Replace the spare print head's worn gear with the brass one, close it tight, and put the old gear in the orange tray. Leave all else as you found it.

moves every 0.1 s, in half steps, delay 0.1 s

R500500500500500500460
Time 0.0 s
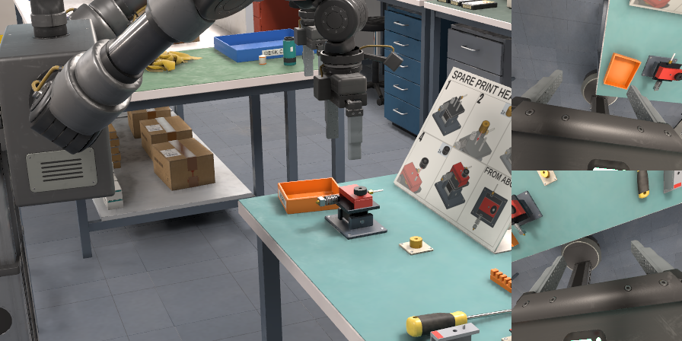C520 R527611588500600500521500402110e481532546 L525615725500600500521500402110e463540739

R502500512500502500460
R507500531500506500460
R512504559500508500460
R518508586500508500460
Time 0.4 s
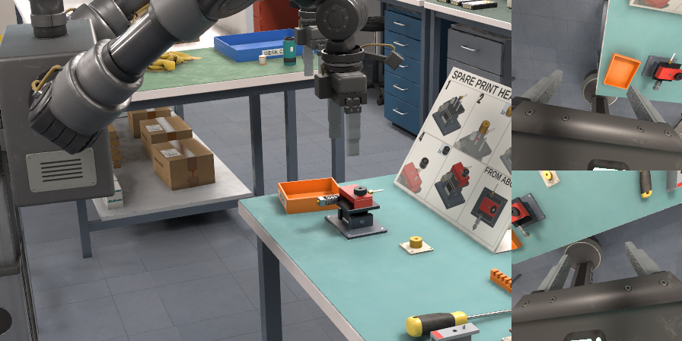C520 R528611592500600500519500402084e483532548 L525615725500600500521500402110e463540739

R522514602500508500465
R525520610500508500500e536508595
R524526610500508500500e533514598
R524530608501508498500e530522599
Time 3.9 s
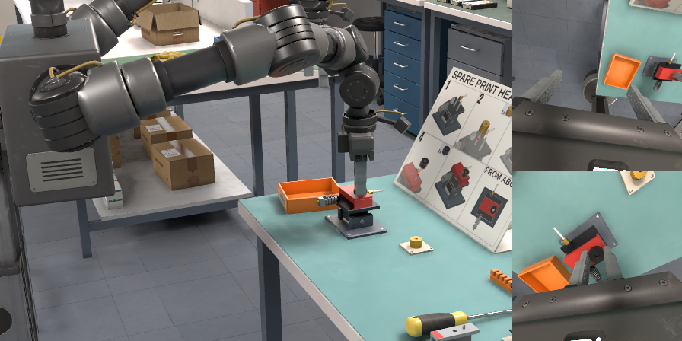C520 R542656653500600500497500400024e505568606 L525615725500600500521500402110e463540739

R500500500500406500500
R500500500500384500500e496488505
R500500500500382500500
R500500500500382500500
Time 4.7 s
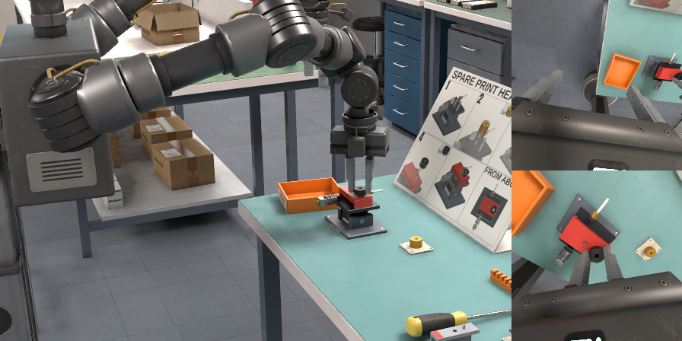C520 R541656653500600500598500479024e503564608 L525615725500600500521500402110e463540739

R500500500500382500500e501502498
R500500500500382500500
R500500500500382500500e500500500
R500500500500382500500e501502498
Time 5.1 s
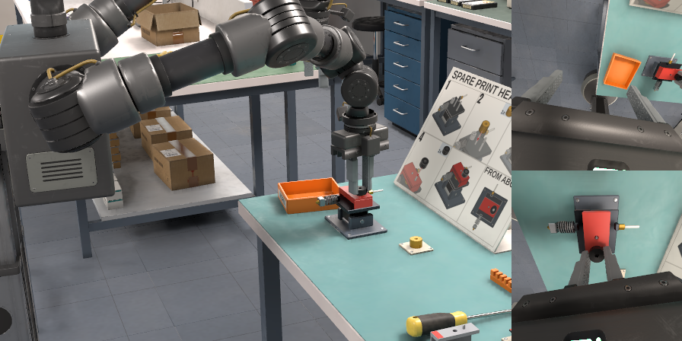C520 R541656653500600500580500561024e503563608 L525615725500600500521500402110e463540739

R500498500500384500500e501502498
R500498500500382500500e500500500
R500498500500384500500e500500500
R500498500500382500500e499498502
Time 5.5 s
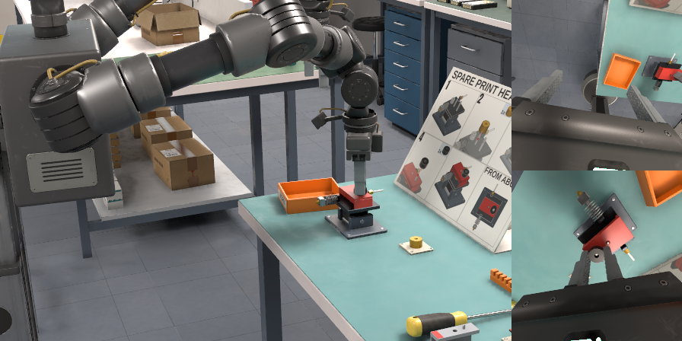C520 R542656653500600500507500600024e503564608 L525615725500600500521500402110e463540739

R500498500500382500500e500500500
R500498500500380500500e500498500
R500498500500382500500e500500500
R500498500500382500500e500500500
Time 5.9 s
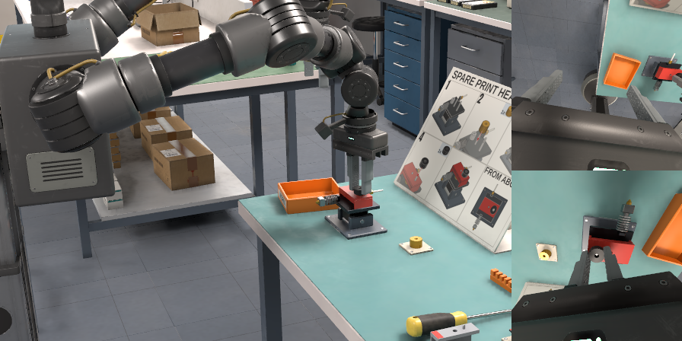C520 R541656653500600500429500570024e503563608 L525615725500600500521500402110e463540739

R500498500500384500500e499498497
R500498500500384500500e497494501
R500498500500382500500e499498497
R500498500500382500500e501502498
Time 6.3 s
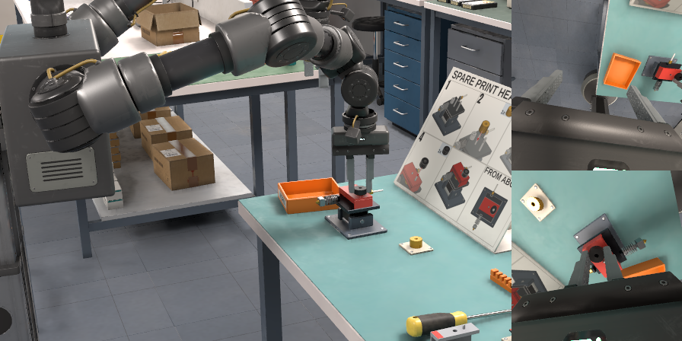C520 R541656653500600500400500493024e503563608 L525615725500600500521500402110e463540739

R500498500500382500500
R500498500500380500500
R500498500500390500500
R500498500500428500500
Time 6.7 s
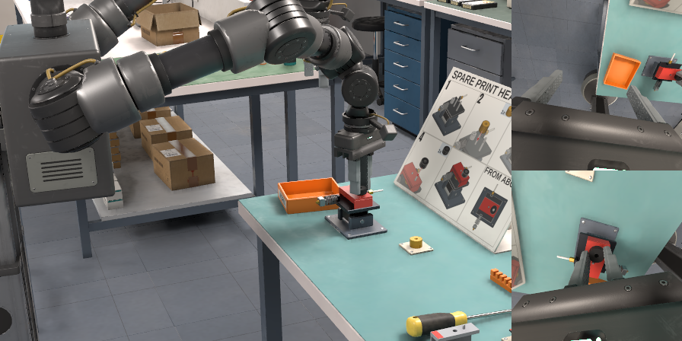C520 R541655653500600500440500420024e502561609 L525615725500600500521500402110e463540739

hold
hold
hold
R500498500500500500510
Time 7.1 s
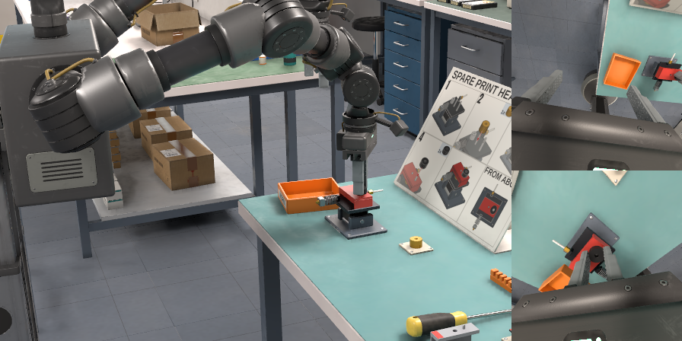C520 R542655653500600500468500405024e501559610 L525615725500600500521500402110e463540739

hold
hold
hold
R498502499500526500500
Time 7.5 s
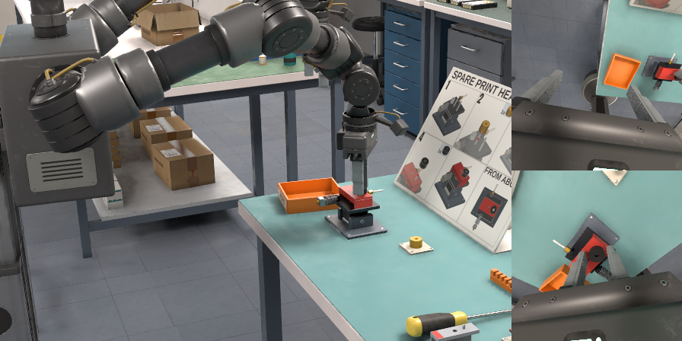C520 R542655653500600500468500405034e501559610 L525615725500600500521500402110e463540739

R498502499500574500500
R500500500500610500500
R500500500500622500500
R500500500500622500500
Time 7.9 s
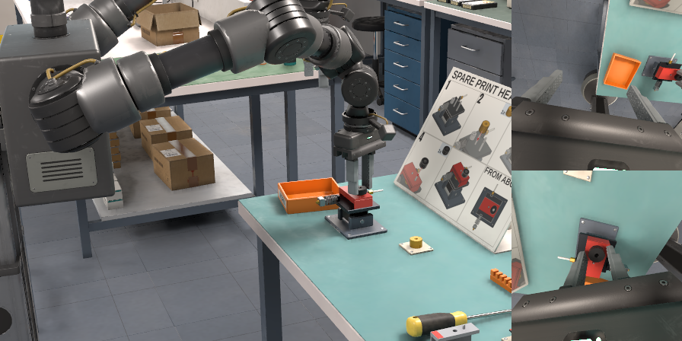C520 R542655653500600500421500438034e503562608 L525615725500600500521500402110e463540739

R500500500500620500500
R500500500500622500500
R500502500500622500500
R498502499500624500500e503510497
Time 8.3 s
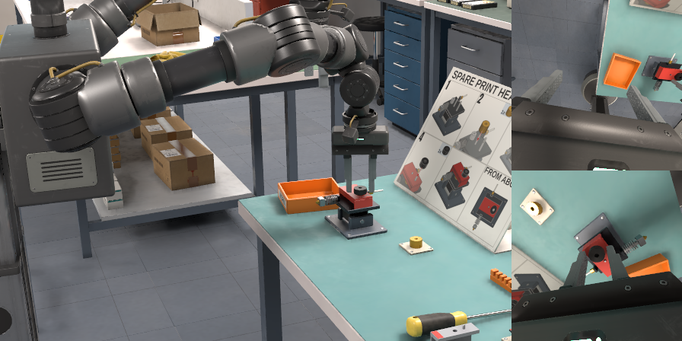C520 R542655653500600500402500522034e505568606 L525615725500600500521500402110e463540739

R498500499500624500500e500498500
R500498500500624500500e500498506
R500500500500622500500e500502504
R500500500500624500500e499498502
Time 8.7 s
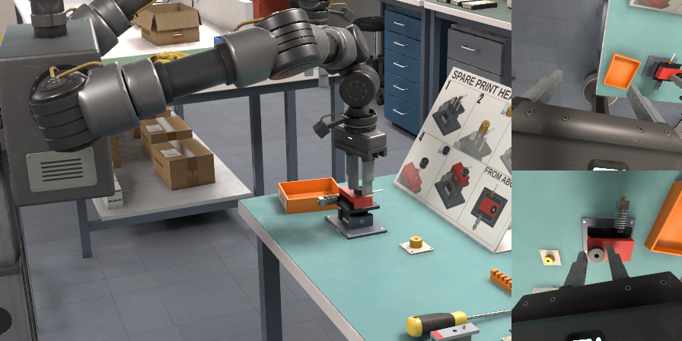C520 R541656653500600500456500590034e505569606 L525615725500600500521500402110e463540739

R500500500500622500500e499498502
R498500499500622500500e500500500
R498500499500622500500e501502498
R500500500500622500500e499500502
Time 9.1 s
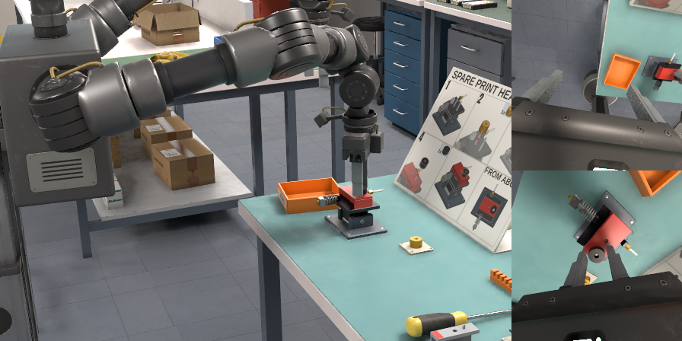C520 R541656653500600500543500590034e505569606 L525615725500600500521500402110e463540739

R500500500500624500500e500502504
R500500500500624500500e500500500
R500500500500622500500e500502500
R500500500500622500500e500502500
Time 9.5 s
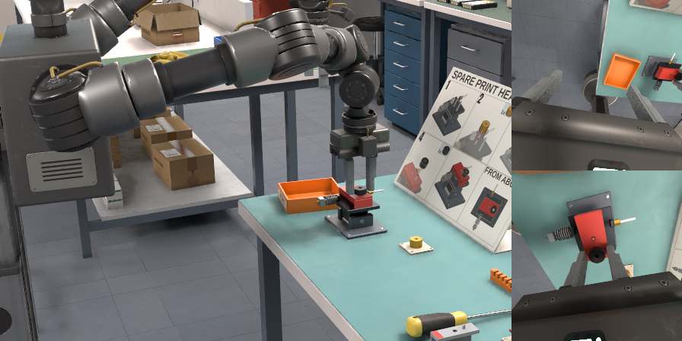C520 R542656653500600500597500523034e505570606 L525615725500600500521500402110e463540739

R500500500500624500500e499498502
R500500500500596500466
R498500499500548500500e500498500
hold
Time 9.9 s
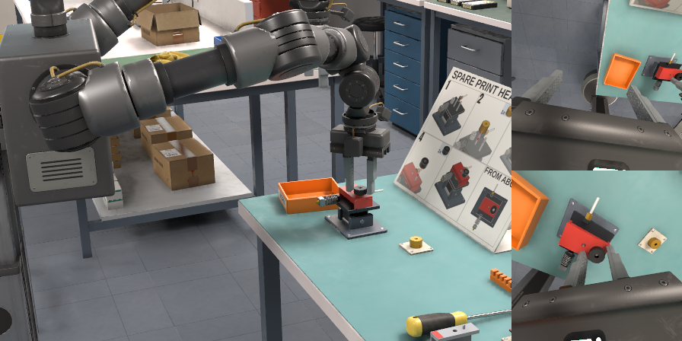C520 R542656653500600500587500450031e505570606 L525615725500600500521500402110e463540739

hold
R500498500500500500500
hold
R500498500502474501500
R500498500502426501500
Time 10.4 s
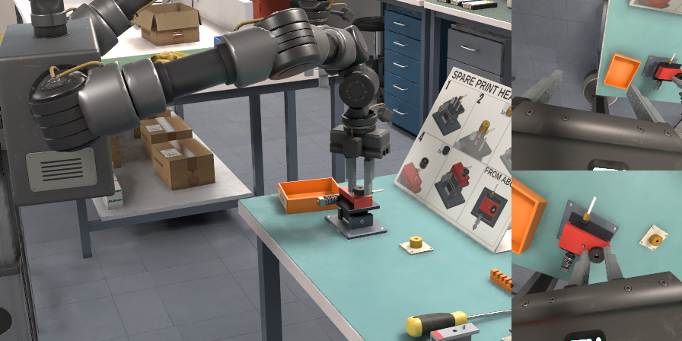C520 R542656653500600500587499450025e505570606 L525615725500600500521500402110e463540739

R500498500500392500500
R500498500500380500500e489470511
R500498500500378500500
R500498500500378500500e495486507
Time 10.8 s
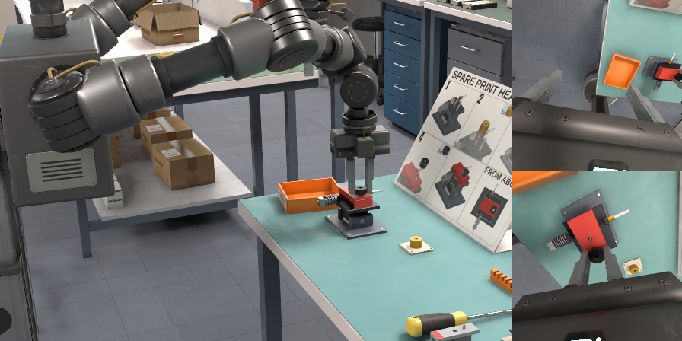C520 R542656653500600500597500524025e504565607 L525615725500600500521500402110e463540739

R500498500500376500500e499496502
R500498500500376500500e501502503
R500498500500378500500e500502504
R500498500500376500500e500500500
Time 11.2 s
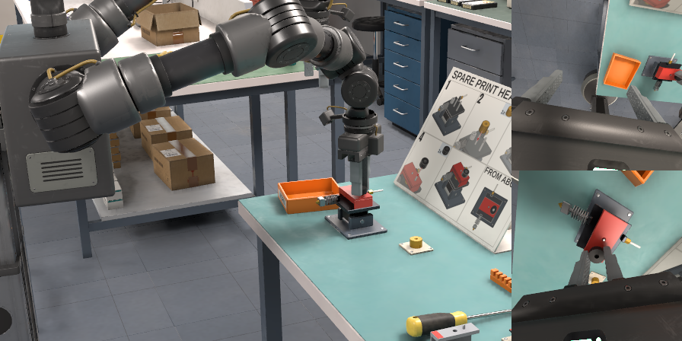C520 R542656653500600500542500591025e503564608 L525615725500600500521500402110e463540739

R500498500498376499500e499502502
R500498500498378499500e497496501
R500498500500378500500e498496504
R500498500500376500500e499498502
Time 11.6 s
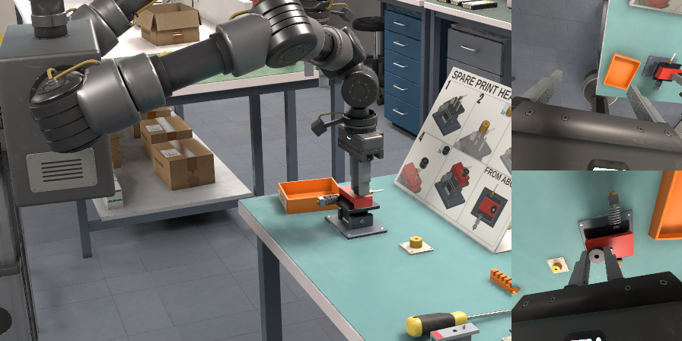C520 R542656653500600500455500589025e503564608 L525615725500600500521500402110e463540739

R500498500500376500500e500500500
R500498500500376500500e500500500
R500498500500378500500e500502500
R500498500500378500500e499500497
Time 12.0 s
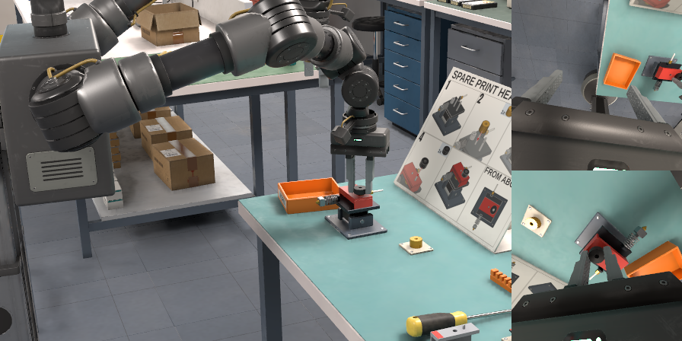C520 R542656653500600500402500521025e503563608 L525615725500600500521500402110e463539739

R500498500500376500500e500500496
R500498500500374500500
R500498500500378500500
R500498500500376500500
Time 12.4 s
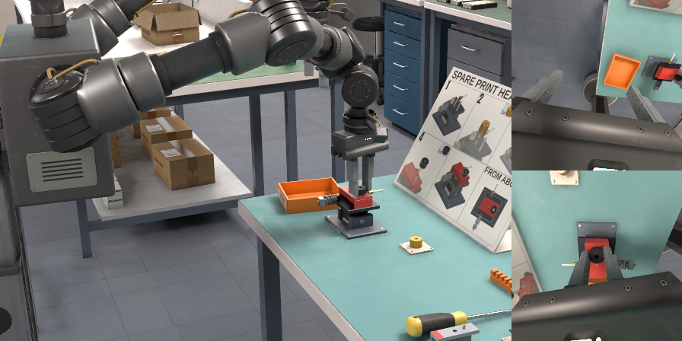C520 R542656653500600500423500437025e503563608 L525615725500600500521500402110e463540739

R500498500500402500500e492482503
R500498500500452500500
R500498500500486500500
hold
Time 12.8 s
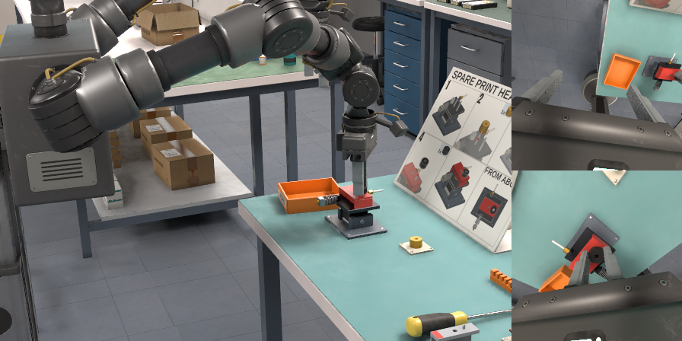C520 R541656653500600500468500405025e501560610 L525615725500600500521500402110e463540739

hold
R500498500500500500510
hold
hold
hold
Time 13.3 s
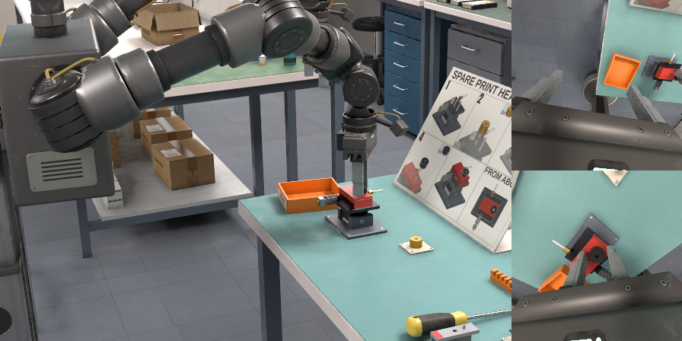C520 R542656653500600500468500405035e501559610 L525615725500600500521500402110e463540739

R498500499500508500500
R498500499500550500500
R500500500500596500500
R500500500500620500500
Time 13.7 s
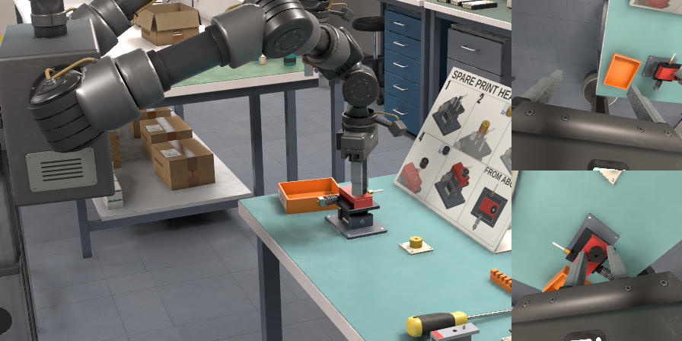C520 R541656653500600500455500410035e502560609 L525615725500600500521500402110e463540739

R500500500500624500500
R500500500500622500500
R500500500500622500500
R500500500501620498500
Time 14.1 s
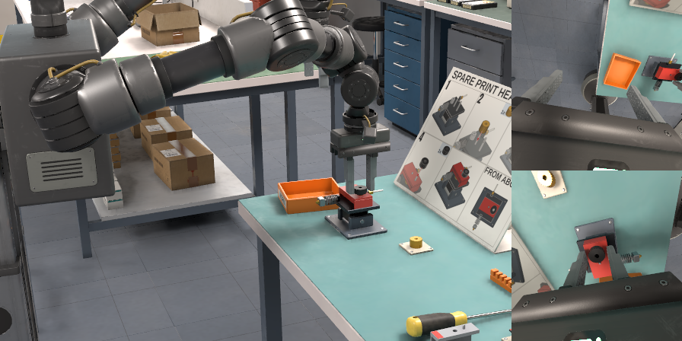C520 R541656654500600500402500479035e504566607 L525615725500600500521500402110e463540739

R498500499500624500500e504512495
R500500500500622500500e500502500
R500500500500622500500e501504503
R498500499500622500500e501502503
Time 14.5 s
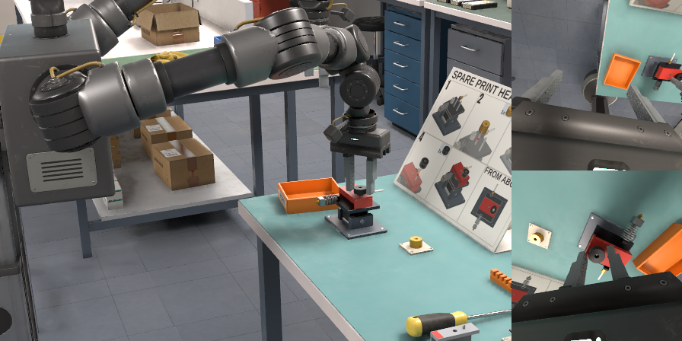C520 R542656653500600500422500562035e505569606 L525615725500600500521500402110e463540739

R500500500500624500500e500500500
R500498500500622500500e499498502
R500500500500624500500e499498502
R500500500500622500500e500500500
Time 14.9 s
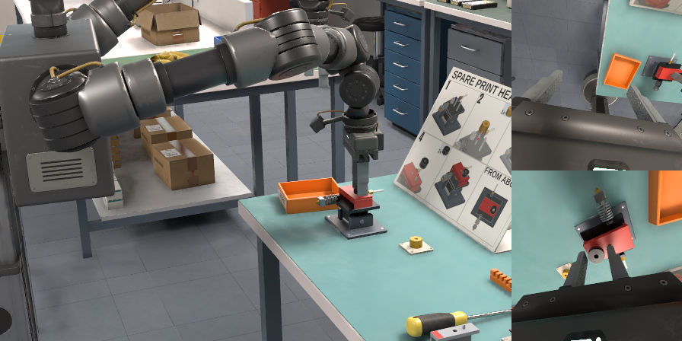C520 R542656653500600500500500600035e505570606 L525615725500600500521500402110e463540739

R498500499500622500500e501502503
R498500499500622500500e500500500
R500500500500624500500e499498502
R501498498500624500500e500500500
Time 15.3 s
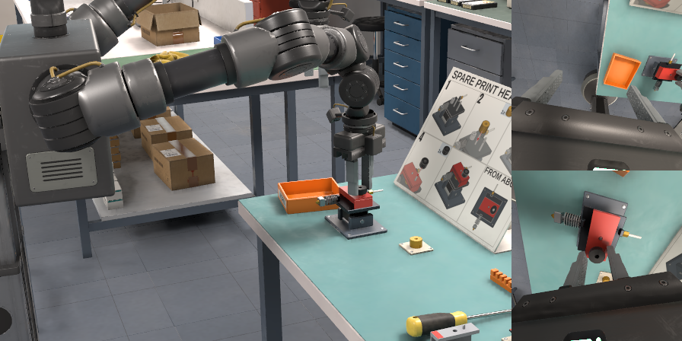C520 R541656653500600500578500563035e505570606 L525615725500600500521500402110e463540739

R500498500500624500500e500502500
R500500500500622500500e499500502
R500500500500614500466e499500502
R500500500500576500500
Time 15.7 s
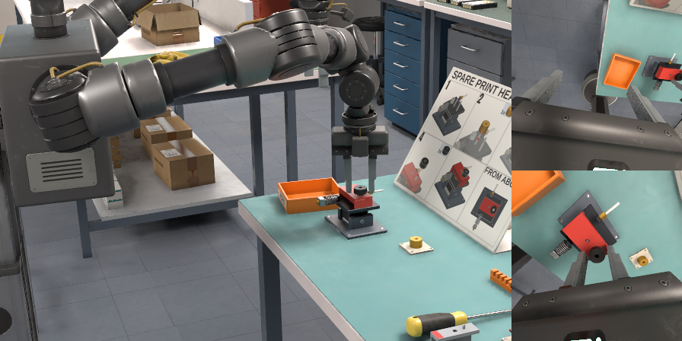C520 R542656653500600500598500479035e505570606 L525615725500600500521500402110e463540739

hold
hold
hold
hold
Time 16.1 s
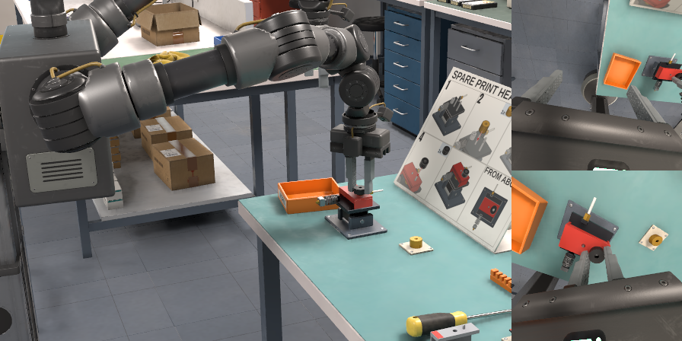C520 R542656653500600500586500448025e505570606 L525615725500600500521500402110e463540739

R498498499500492500500
R498498499500450500500
R500498500500406500500e494478504
R500498500500382500500
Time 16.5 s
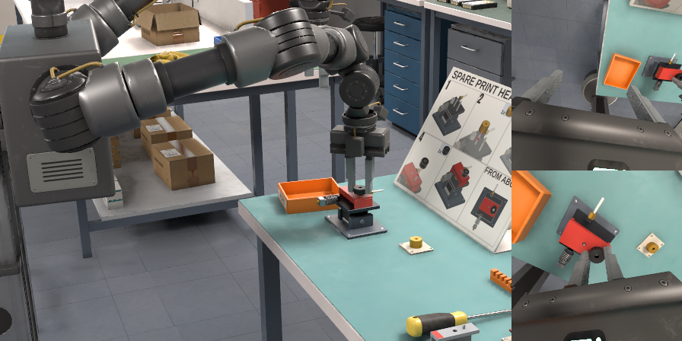C520 R542656653500600500595500470025e505569606 L525615725500600500521500402110e463540739

R500498500500376500500
R500498500500376500500
R500498500500378500500e495486507
R500498500500378500500e499496502
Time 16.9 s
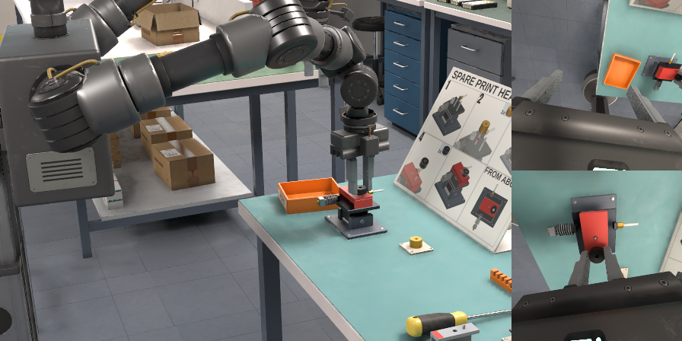C520 R541656653500600500583500555025e503564607 L525615725500600500521500402110e463540739

R500498500500376500500e499498502
R500498500500378500500e499500502
R500498500500378500500e499500502
R500498500500380500500e499498502
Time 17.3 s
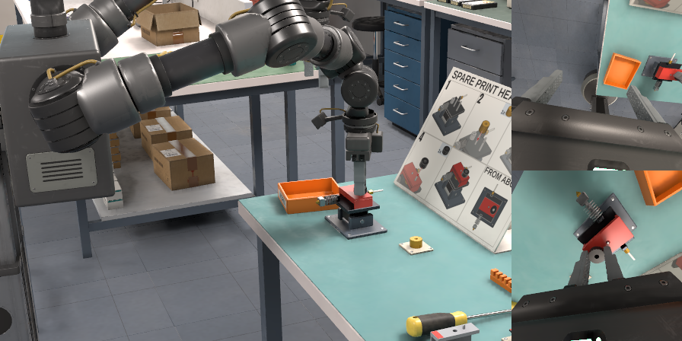C520 R541656653500600500509500600025e503563608 L525615725500600500521500402110e463540739

R500498500500376500500e500500500
R500498500500374500500e500500500
R500498500500376500500e499498502
R500498500500376500500e499498502
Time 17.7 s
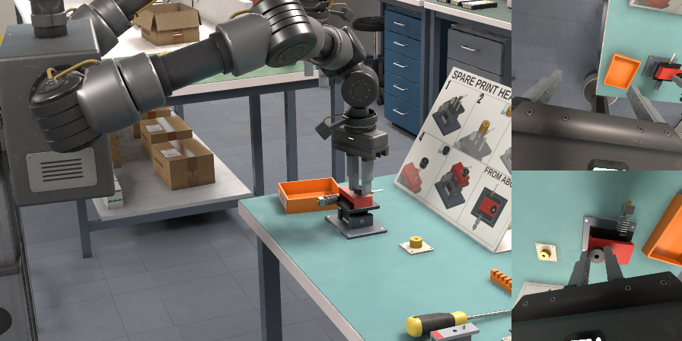C520 R541656653500600500428500569025e503563608 L525615725500600500521500402110e463540739

R500498500500376500500e499500502
R500498500500378500500e500502500
R500498500500378500500e500500496
R500498500500378500500e500500500
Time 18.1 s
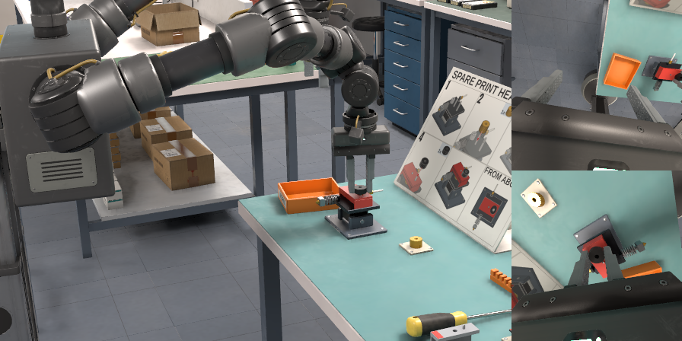C520 R542656653500600500401500486025e503563608 L525615725500600500521500402110e463540739

R500498500500378500500
R499498502500376500500
R499498502500384500500
R500498500500426500500
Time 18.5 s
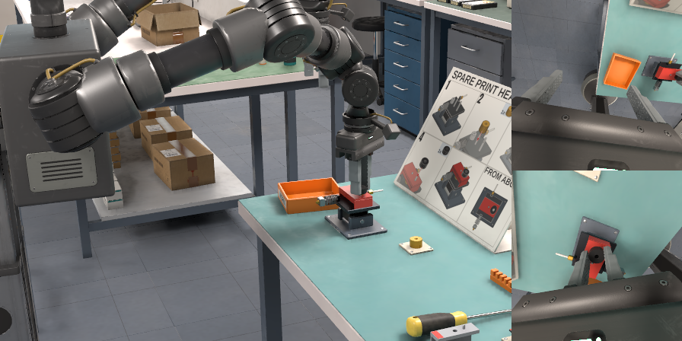C520 R542656653500600500448500415025e502561609 L525615725500600500521500402110e463540739

R498498499500472500500
hold
hold
hold
hold
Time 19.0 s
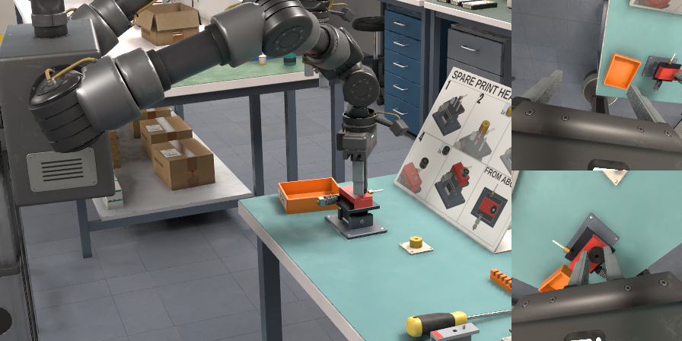C520 R542656653500600500468500405025e501559610 L525615725500600500521500402110e463540739

R500498500500500500510
hold
hold
hold
R498500499500508500500
